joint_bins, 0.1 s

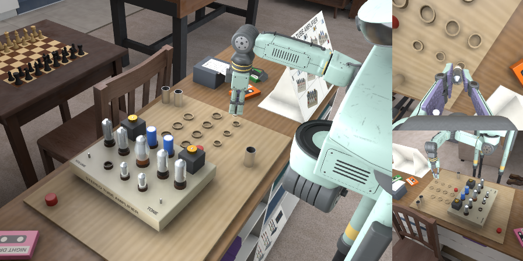R joints 97 98 -82 106 100 -95 -16, 574 -333 94, 1 0 -100, 44 -90 0, 19. Torso joints 604. Base. Camera 170 595 785, 40 -67 -62, -84 -54 4

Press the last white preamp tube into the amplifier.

122 132 131 131 133 127 138 20 128 128 128 128
